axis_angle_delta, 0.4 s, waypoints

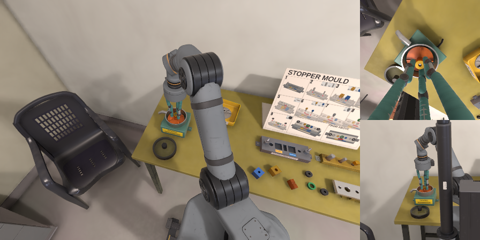R 502 362 945, 0 0 -100, 99 -11 0, 26. Base. Camera 11 190 1585, 58 18 -80, 29 -96 0

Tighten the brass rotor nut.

position: 0.0 0.0 0.1; rotation: 0.00 0.00 -1.00 22.7; gripper: 0.0
base: 0.0 -0.1 0.0
